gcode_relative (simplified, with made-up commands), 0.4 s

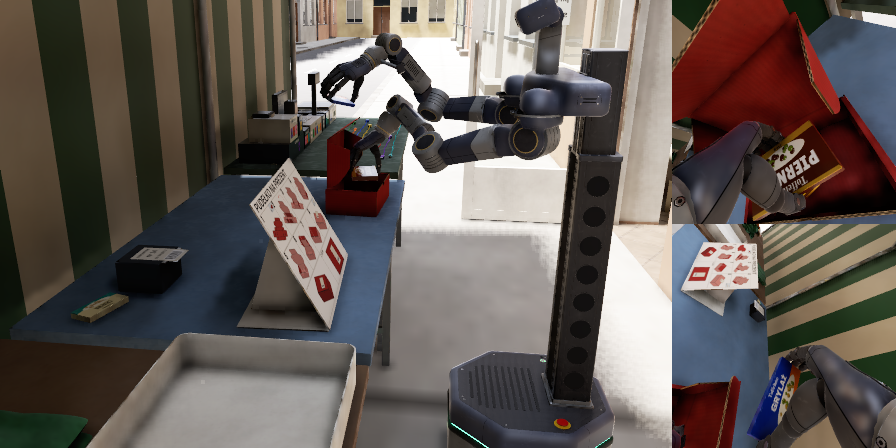R 630 -110 1163, 50 -2 -87, 44 87 23, 96, tips 16 -21 118, 21 109 122, 4 108 125, -13 108 120, -28 103 103. L 560 -183 918, -1 6 -100, -99 -17 0, 80, tips 15 -1 124, 21 -96 126, 4 -96 125, -12 -96 122, -28 -92 108. Base. Camera 335 1825 1398, 15 -94 -31, -99 -16 -1

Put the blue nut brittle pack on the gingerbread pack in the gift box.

T1 G91 G1 X-0.1 Y0.3 Z0.1
T2 G91 G1 X6.0 Y0.6 Z-16.0 A-0.1 B0.0 C-0.3 S64.9
